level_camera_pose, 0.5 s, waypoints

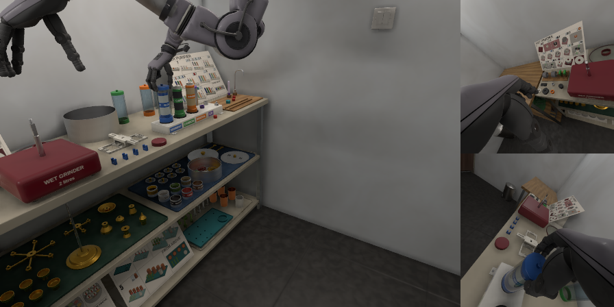R -292 239 1189, 0 100 0, -71 0 -70, 52, tips 16 15 124, 24 81 125, 5 82 125, -11 40 59, -27 37 55. L -355 67 559, 0 100 0, 98 0 18, 96, tips 15 12 123, 26 -105 124, 5 -106 125, -16 -106 122, -40 -102 103. Base. Camera 1252, -1 42 91, 100 3 0
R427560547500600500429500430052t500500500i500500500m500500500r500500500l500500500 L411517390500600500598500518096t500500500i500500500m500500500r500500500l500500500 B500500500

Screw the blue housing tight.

R427560548500600501400500497037t499513498i499491499m500490498r500501497l500501497
